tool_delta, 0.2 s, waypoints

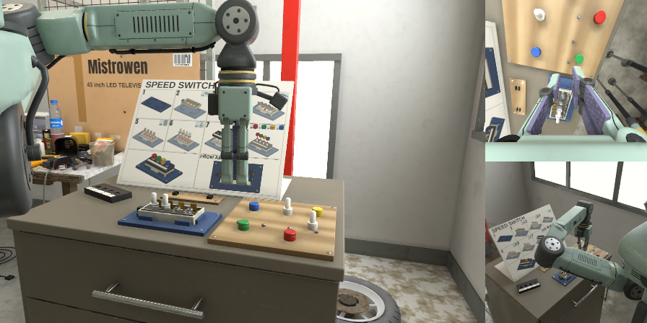R -10 151 591, -1 100 -1, -7 -1 -100, 19. Base. Camera 246, 0 22 98, 100 -1 0

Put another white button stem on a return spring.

R557507500500501500500 B500500500
